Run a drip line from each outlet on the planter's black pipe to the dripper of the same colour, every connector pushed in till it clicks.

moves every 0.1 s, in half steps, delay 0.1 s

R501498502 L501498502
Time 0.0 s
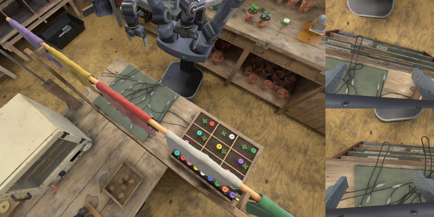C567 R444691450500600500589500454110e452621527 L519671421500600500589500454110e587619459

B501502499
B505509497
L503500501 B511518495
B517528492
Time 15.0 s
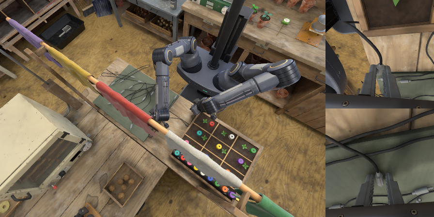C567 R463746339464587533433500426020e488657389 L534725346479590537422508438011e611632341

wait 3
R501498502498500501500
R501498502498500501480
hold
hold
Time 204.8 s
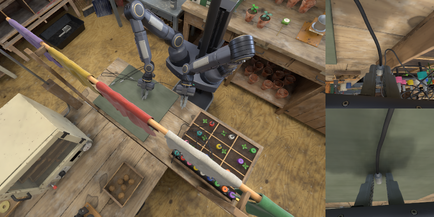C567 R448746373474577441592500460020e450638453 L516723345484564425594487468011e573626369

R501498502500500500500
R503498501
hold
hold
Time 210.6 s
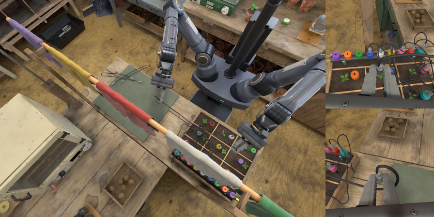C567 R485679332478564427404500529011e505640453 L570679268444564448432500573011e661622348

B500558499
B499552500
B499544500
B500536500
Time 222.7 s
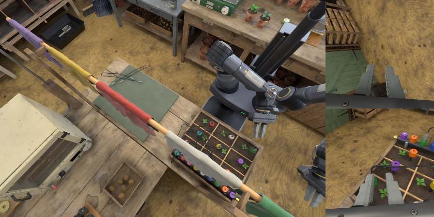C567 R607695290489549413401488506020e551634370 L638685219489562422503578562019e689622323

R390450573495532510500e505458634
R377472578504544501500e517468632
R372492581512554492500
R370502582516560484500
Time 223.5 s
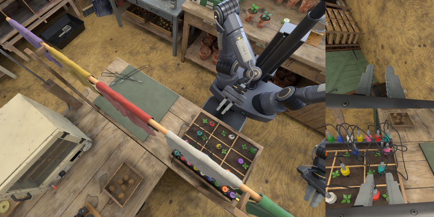C567 R558687323441558443426489566020e563622421 L637685219489562422503578562019e689622323

R441488549498532501500 L501498502
R468490528499518503500
R486494514
hold
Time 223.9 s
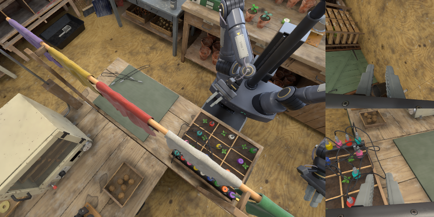C567 R547685332431557455440490579020e571622428 L637685219490562422503578562019e689622323

hold
hold
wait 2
R503498501
hold
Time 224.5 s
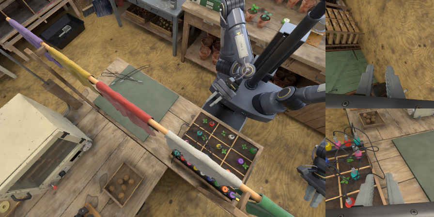C567 R547685332431557456440490579020e571622429 L637685219489562422503578562019e689622323

hold
R501500502
hold
hold
B500496500
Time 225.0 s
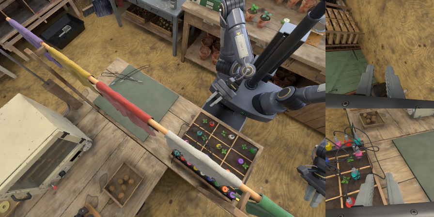C567 R547685332431557455440490579020e570622428 L637685219489562422503578562019e689622323

B500490500
B500482500
B500475500
B500468500
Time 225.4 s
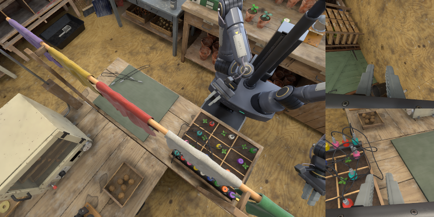C567 R545685334431557456440490579020e567622431 L635685221489562422503578562019e686622325

B500462501
B500455501
B500450500
B499445500
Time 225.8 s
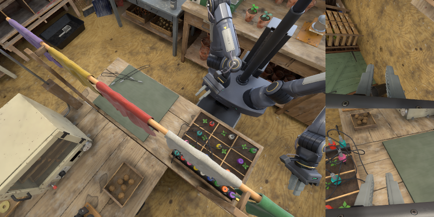C567 R532685343431557455440490579020e555622440 L622685231490562422502578562019e673622335

B499440501
B500436501
B500431500
B500428500
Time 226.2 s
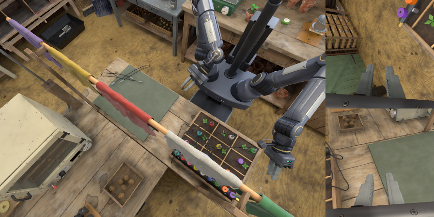C567 R510685360431557455440490579020e529622459 L600685248490562422502578562019e648622354

B500427501
B500426501
B499425501
B499424500
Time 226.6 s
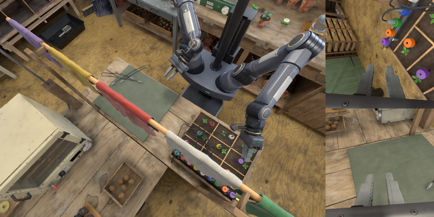C567 R488685376431557455440490579020e510622472 L578685264490562422502578562019e630622368

B500427500
B500427501
B500431501
B500434501
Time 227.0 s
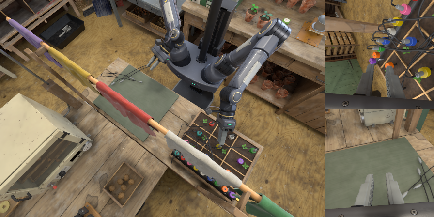C567 R462685395431557455440490579020e485622491 L553685282490562422502578562019e604622386

B500438500
B499442500
B499447500
B500452501
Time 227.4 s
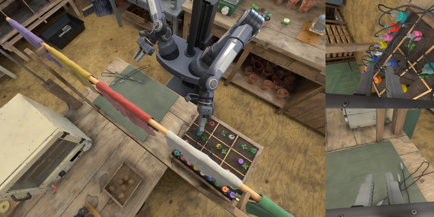C567 R441685410432557455439490579020e464622507 L532685298490562422502578562019e583622402

B500458501
B500466500
B500472500
B500479500
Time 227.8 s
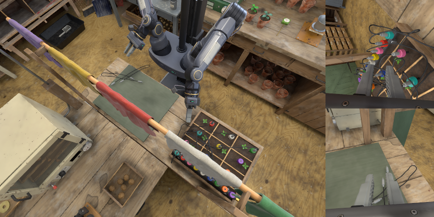C567 R426685421432557455439490579020e449622517 L517685309490562422502578562019e569622413

B500486500
hold
hold
hold
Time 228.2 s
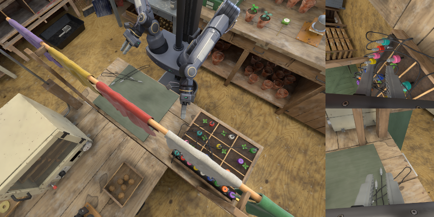C567 R421685425432557455439490579020e444622521 L512685313490562422502578562019e563622417

hold
hold
R496508501501502497500 L493502509500502500500
R494522500505504490500 L481508519501508496500
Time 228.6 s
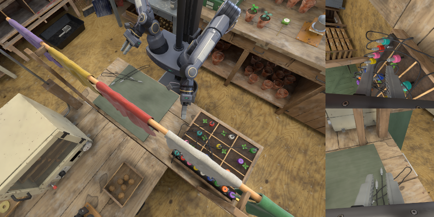C567 R422685424432557455439490579020e443622520 L513685313490562422502578562019e563622417

R487544498510512475500 L459518540502520482500
R480562498511522460500 L441528561502534470500
R478570499510532445500 L431534569499546454500
R481568500509538435500 L431534569492554441500
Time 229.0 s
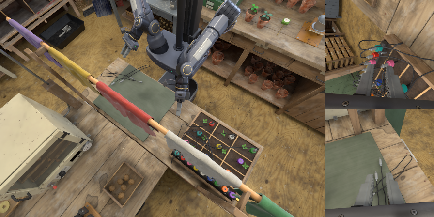C567 R419694424439571464445495584020e438622515 L505689320487564425520576561019e563622417

R485562499506540432500 L434532566487558434500
R489560498503542431500 L438530564485560433500
R492554496502542434500 L442526559484558436500
R494552496501542432500 L442526557481560435500
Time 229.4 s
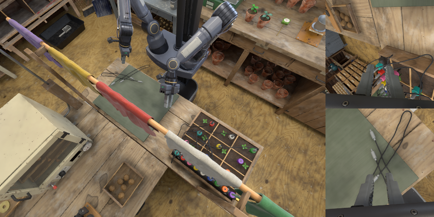C567 R415707423472594481473511596020e428624507 L491696334485564425572559536019e560622414

R495550493499542432500 L441526555478560438500
R497548492499540432500 L442524557477560440500
R501550491499538430500e422554489 L440526559475562441500
R503552490499538430500e415566494 L433528564474564444500
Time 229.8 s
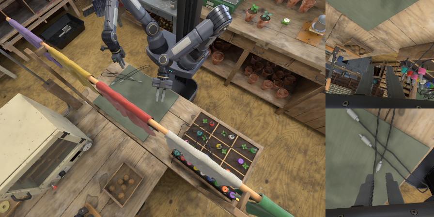C567 R414718421515597483510515598020e416630502 L479701345480560422598520491019e553622409

R505556490499532437500 L422534572473566448500
R509552490500524447500 L417536578475564454500
R511542494502516463500 L418538580484558466500
R508526497502506482500 L430534571493544479500
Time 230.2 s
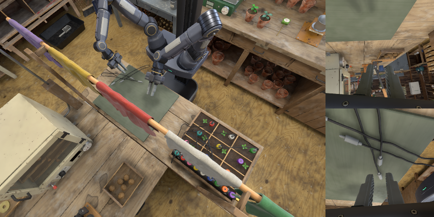C567 R415730419553581475538504592020e399645501 L463708360465555424581477447019e541624405

R506512500501502496500 L454524550499526492500
L474512528501512497500
L489504512503504501500
hold
